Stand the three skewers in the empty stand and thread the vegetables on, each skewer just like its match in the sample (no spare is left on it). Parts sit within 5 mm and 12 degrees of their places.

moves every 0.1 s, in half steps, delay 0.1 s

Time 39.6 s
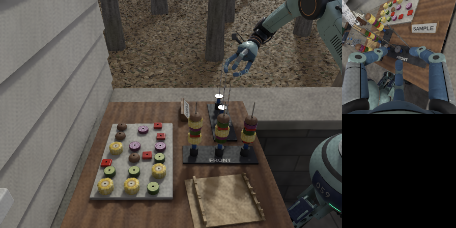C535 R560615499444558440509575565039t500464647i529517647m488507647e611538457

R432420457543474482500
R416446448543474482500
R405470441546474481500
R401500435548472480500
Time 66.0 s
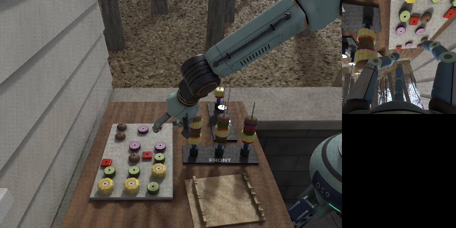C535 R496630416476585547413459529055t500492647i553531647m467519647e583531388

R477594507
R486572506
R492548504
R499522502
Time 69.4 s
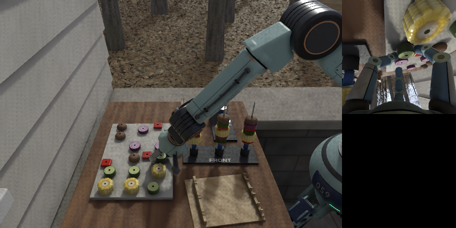C535 R491657417475585546413459529044t500491647i537522647m467519647e571543388

R501392517500494500500
R499386535500490500500
R499396556500488500500
R502410580501488498500
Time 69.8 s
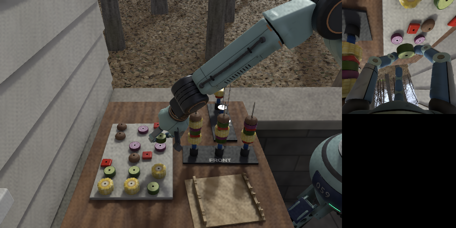C535 R491636421473585545412459525044t500491647i537522647m467519647e580532391

R508422595501486498500
R525430600503484499500
R546432594503484499500
R568434584503484499500
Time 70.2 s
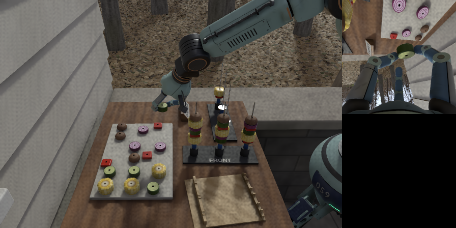C535 R493618440469585542410459515044t500491647i537522647m467519647e590525398

R581438576503482499500
R588444572501482498500
R593450571501484498500
R594458576503484499500
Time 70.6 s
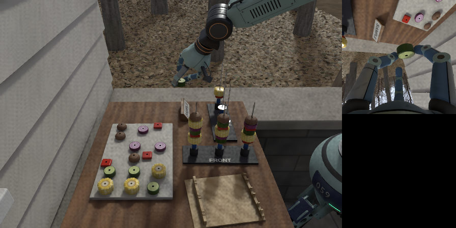C535 R510604457464585538409459503044t500491647i537522647m467519647e606516400

R592464579503486499500
R588474586501486498500
R585484590501488498500
R583494595501492498500
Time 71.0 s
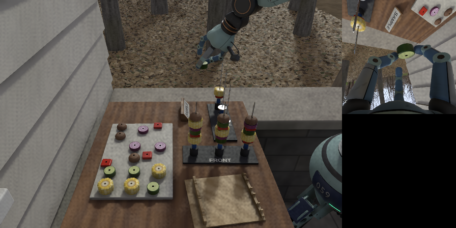C535 R530596474460585534409459493044t500491647i537522647m467519647e617512399

R580500592501494498500
R568504582
R553510565503500499500
R532518539
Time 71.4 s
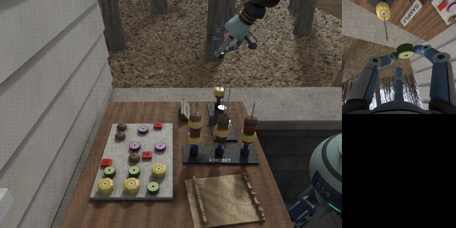C535 R547596494458585532409459489044t500491647i537522647m467519647e617512405

R515520517
R505512506
R501504503
R500500500
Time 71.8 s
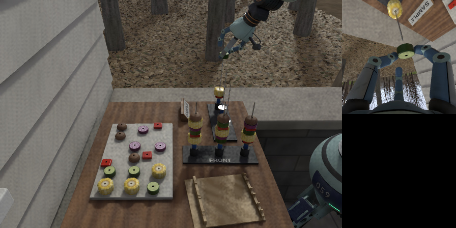C535 R551599500459585532409460489044t500491647i537522647m467519647e617513408

hold
R498502499
R498510499
R499518497
R499522497
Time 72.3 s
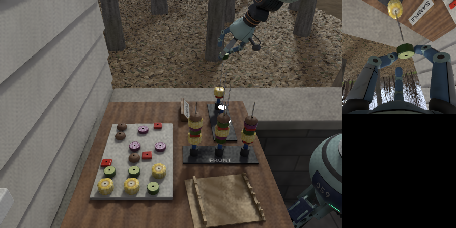C535 R551600500459585533409460489044t500491647i537522647m467519647e616513409

R498524499
R500522500
R500514500
R500506500
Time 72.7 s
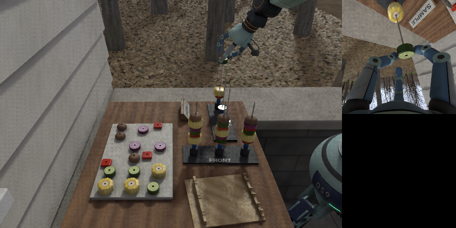C535 R551605499459585533409460489044t500491647i537522647m467519647e615514410

hold
hold
hold
R500516500
R500536500
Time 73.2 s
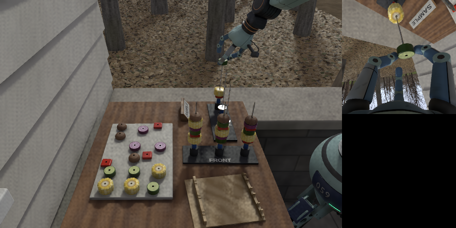C535 R551606499459585533409460489044t500491647i537522647m467519647e615514411

R499554502
R501566503
R502572501
R500572500
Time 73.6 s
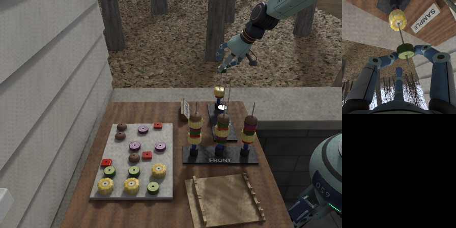C535 R551616500459585533409460489044t500491647i537522647m467519647e612515414

R500566500
R502558501
R502544501
R500526500
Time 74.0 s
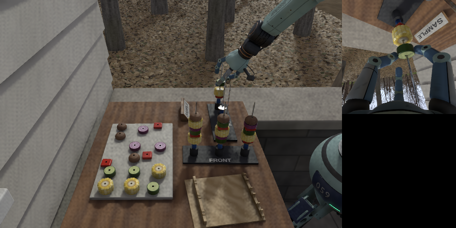C535 R551631500459585533409460489044t500491647i537522647m467519647e607519421

R501512498
hold
R500500500
hold
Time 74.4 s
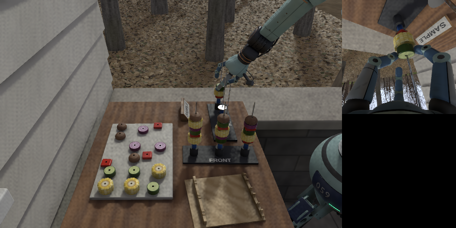C535 R551635500459585533409460489044t500491647i537522647m467519647e606520423

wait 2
Rt500502499i506503501
Rt500504498
Rt500504498i506504500
Rt500502499
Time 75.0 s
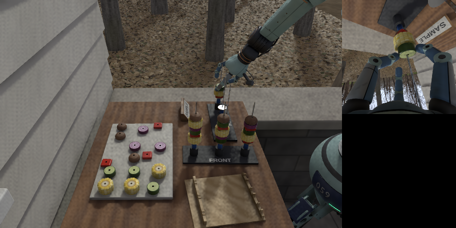C535 R551635500459585533409460489046t500493646i542524648m467519647e606520423

Rt500499501i501501499
Rt500498501i499499499
hold
Ri500499500
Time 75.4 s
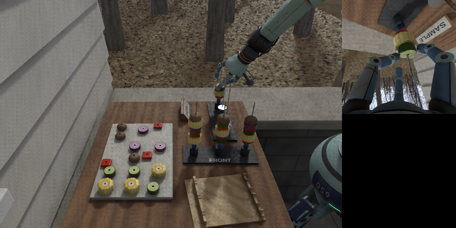C535 R551635500459585533409460489047t500493646i543525647m467519647e606520423

Ri501500500
hold
hold
R518498489
R534494477
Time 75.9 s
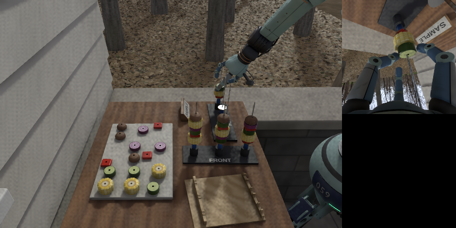C535 R551635500459585533409460489047t500492646i543525647m467519647e606520423

R539486475
R536474478
R524446484500496500500
R512420489499492497500
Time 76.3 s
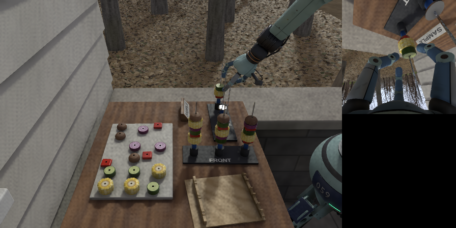C535 R559631495459585533409460489047t500492646i543525647m467519647e611517417

R499408491499490497500
R485408493500488500500
R463422490500486500500
R440440483498486499500
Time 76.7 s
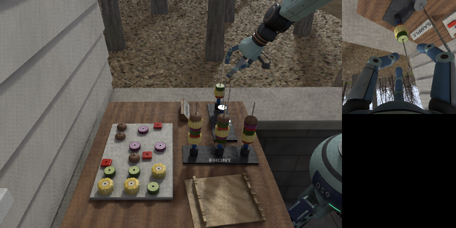C535 R559612493457585530410460482047t500492646i543525647m467519647e618512407

R415458475498484499500
R398476472499482502500
R391500468499480502500
R391520468499480502500
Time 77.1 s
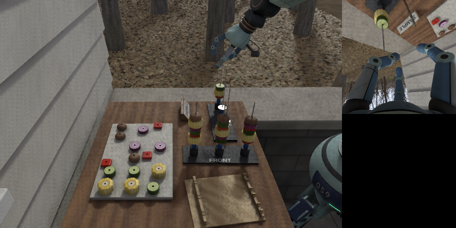C535 R542603488454585524412460472047t500492646i543525647m467519647e615513407

R393540466499480502500
R399554468499478502500
R403568467497478501500
R409576469497478501500
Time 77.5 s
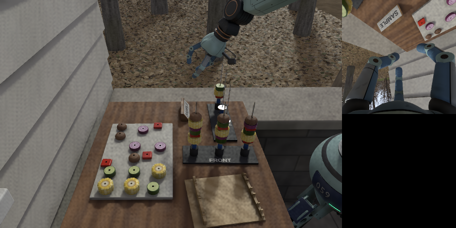C535 R516612479451586515419460458047t500492646i543525647m467519647e601521415

R413582470499480502500
R419584472499482504500
R421590471499482504500
R422590473499482502500
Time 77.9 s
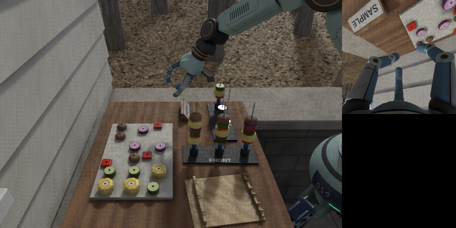C535 R500627473449586507425460448047t500492646i543525647m467519647e590529420

R432586476499486502500
R443578480499490502500
R462560486499492502500
R481542494
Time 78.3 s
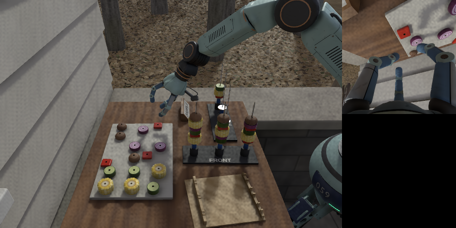C535 R485645467448586501431459440047t500492646i543525647m467519647e577542425

R494522498
R500508500
hold
hold
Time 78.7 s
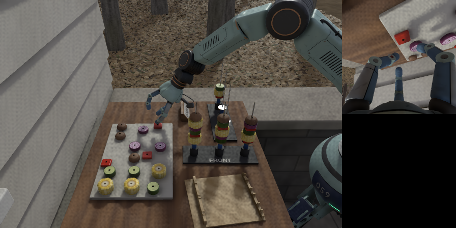C535 R483650467448585500432458439047t500492646i543525647m467519647e574546426

hold
R500512500
R500526500
R500534500502502501500
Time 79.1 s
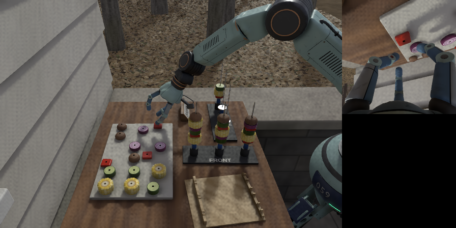C535 R483652467448585500432458439047t500492646i543525647m467519647e574546426

R500534500
R502528501
R499518502
R500508500
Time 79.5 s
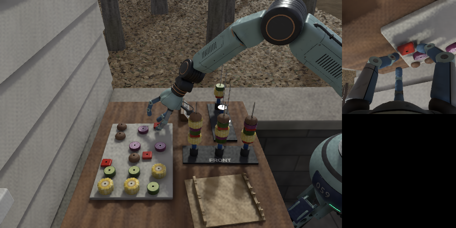C535 R483659467447585501432459440047t500492646i543525647m467519647e571550427

hold
Ri501500500
Ri502500499
Ri494496500
Ri494496500
Ri495497500
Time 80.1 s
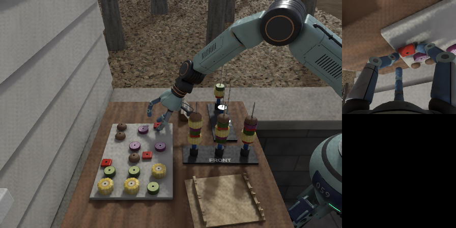C535 R483659467447585501432459440046t500492646i541523647m467519647e571550427

Ri495497500
Ri495498500
Ri495498500
Ri495497500
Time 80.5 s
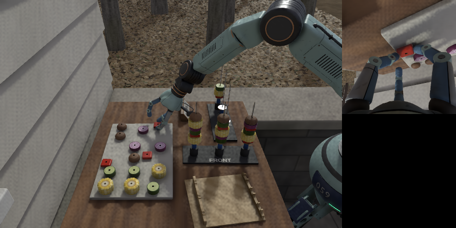C535 R483659467447585501432459440043t500492647i537521647m467519647e571550427

Rt500500501
hold
hold
Rt500500499
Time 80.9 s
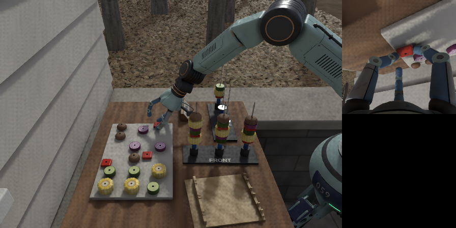C535 R483659467447585501432459440042t500491648i536521647m467519647e571550427

hold
hold
R500480500
R502454501
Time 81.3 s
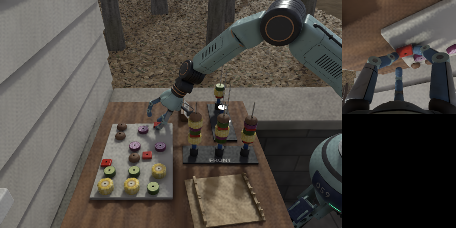C535 R483659467447585501432459440043t500491647i535521647m467519647e571550427

R511424506
R524406510
R541400517
R557404524501500498500
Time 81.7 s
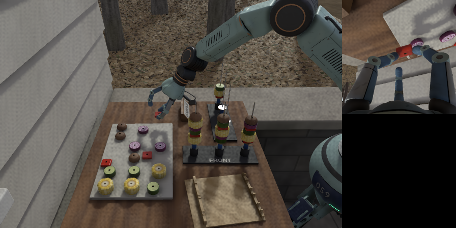C535 R486642468447585501432459440043t500490647i535521647m467519647e580538424

R570412530
R579418535
R585426542
R591434545503498499500
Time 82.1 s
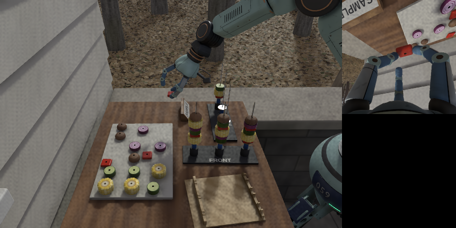C535 R502623475447585502432459440043t500490647i535521647m467519647e593527422

R592440546
R594444548
R595446551
R595450551
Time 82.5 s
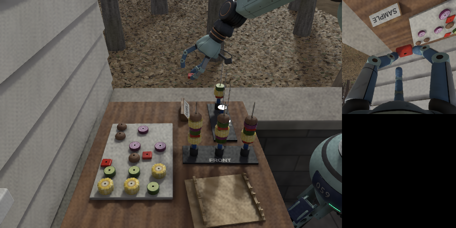C535 R519611484447585502432460439043t500490647i535521647m467519647e602521420

R595454553
R591460550
R575470540503500499500
R555482532
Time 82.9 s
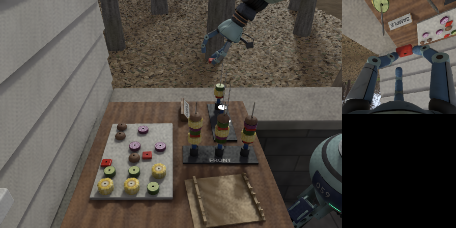C535 R542600496447585502432460439043t500490647i535521647m467519647e612517421

R532498518
R516508509
R505508504
hold
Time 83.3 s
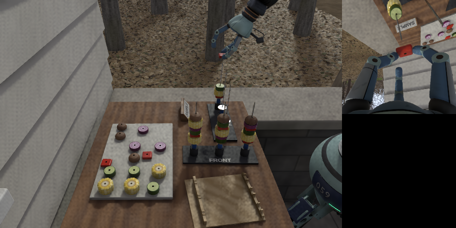C535 R548599500448585503432460438043t500490647i535521647m467519647e613517422

hold
hold
R500510500
R501520498
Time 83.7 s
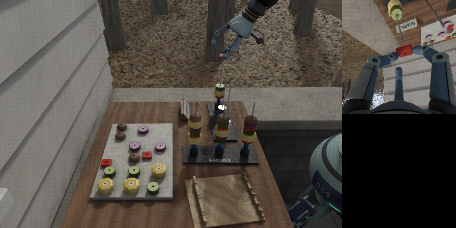C535 R548600500448585503432461438043t500490647i535521647m467519647e613517422

R501524498
R500524500
R500520500
R500516500
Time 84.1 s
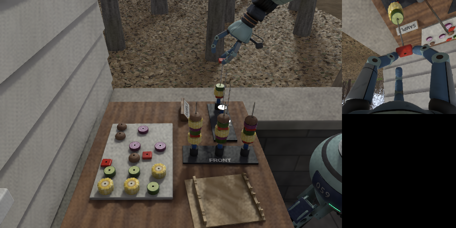C535 R548605500448585503432460438043t500490647i535521647m467519647e613517423

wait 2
R500500500
hold
R500504500
R500520500
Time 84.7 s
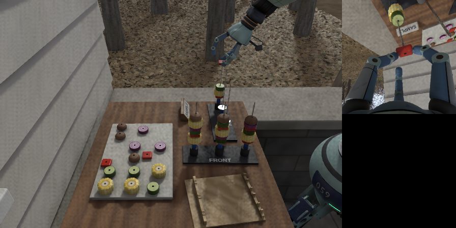C535 R548606500448585503432461438043t500490647i535521647m467519647e612518424

R500540500
R499560502
R499572502
R501574503
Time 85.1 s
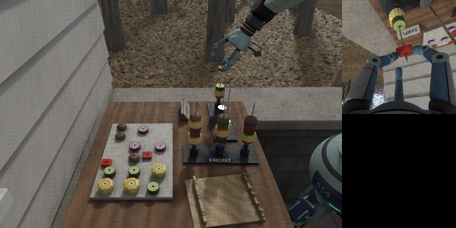C535 R548617500448585503432461438043t500490647i535521647m467519647e609520428

R502568501
R500552500
R500532500
R502514501500500500500
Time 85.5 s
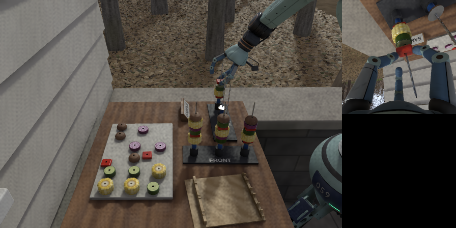C535 R548629500448585503432460438043t500490647i535521647m467519647e607523432

hold
R500500500
hold
Rt500503500i506503501
Rt500504499
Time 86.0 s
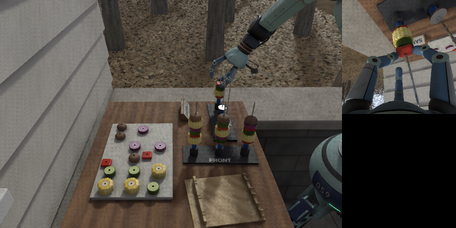C535 R549631500448585503432460438043t500490647i535521647m467519647e607524433

Rt500505498i506504500
Rt500502499i506504500
Rt500499500i506503500
Rt500498501i505503500
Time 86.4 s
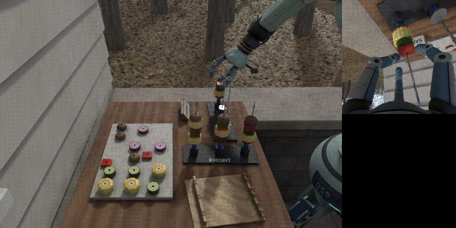C535 R549631500448585503432460438045t500495646i542525648m467519647e607524433

Rt500498501i504502499
Ri504502499
Ri504502499
hold
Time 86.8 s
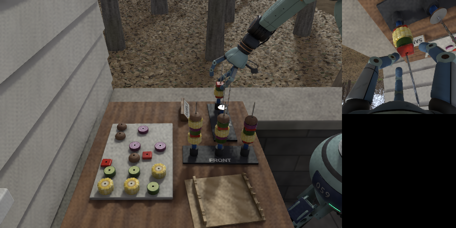C535 R549631500448585503432460438051t500493647i548528647m467519647e607524433

hold
R521498500
R541494502
R537488503
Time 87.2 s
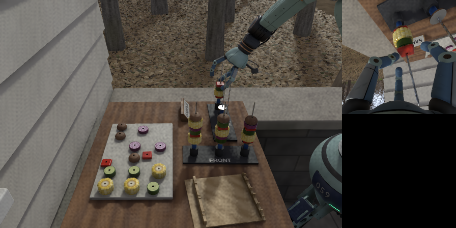C535 R550631500448585503432461438053t500492647i550529647m467519647e607523433

R514482502
R468470501
R427460498
R397458493498500499500
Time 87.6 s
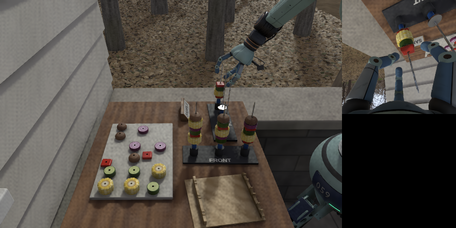C535 R552626500447585503432460438053t500492647i550529647m467519647e609522431

R386464489
R381480479
R379496466499502502500
R382514455
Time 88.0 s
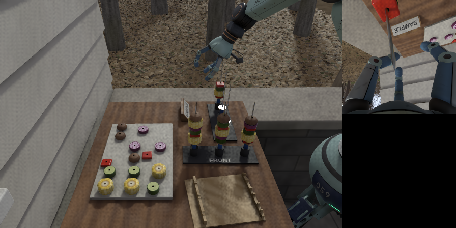C535 R529619498448586502432460439053t500492647i550529647m467519647e601525430

R389528446497500501500
R395538440497500501500
R398546437
R403554434499500502500
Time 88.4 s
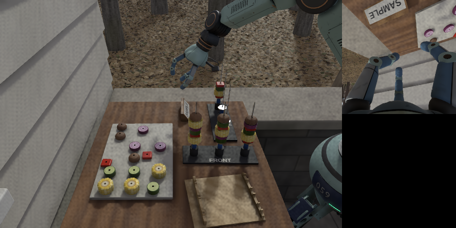C535 R504624487448586502431460440053t500492647i550529647m467519647e590531429

R406558433
R408560431497502501500
R412560434
R420558441
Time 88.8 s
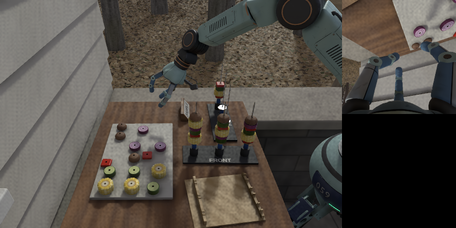C535 R484636472448586501431459440053t500492647i550529647m467519647e578541426

R434556450
R458546468
R478536485499500502500
R493518496
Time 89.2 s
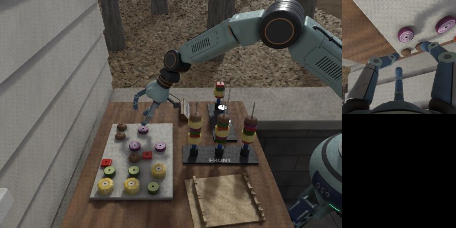C535 R469648461448586501431459441053t500492647i550529647m467519647e569552424

hold
R500500500
hold
hold
hold
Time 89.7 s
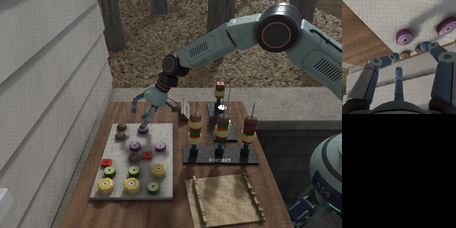C535 R468651461448585501431458441053t500492647i550529647m467519647e568553424

R500512500
R500526500
R500534500
R501534498
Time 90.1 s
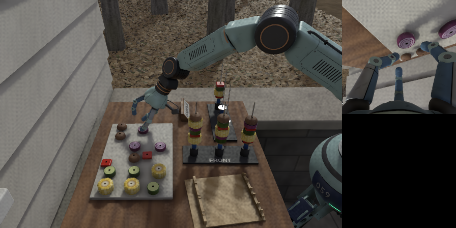C535 R468655461448585501431458441053t500492647i550529647m467519647e566556424

R501528498
R500520500
hold
hold
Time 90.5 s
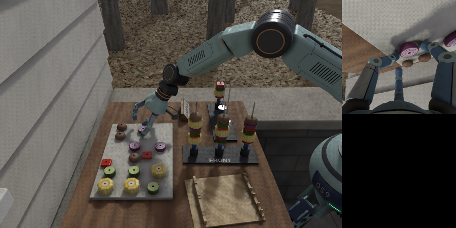C535 R468660461448585501431458441053t500492647i550529647m467519647e565558425

hold
Ri494496500
hold
Ri494496500
Ri494497500
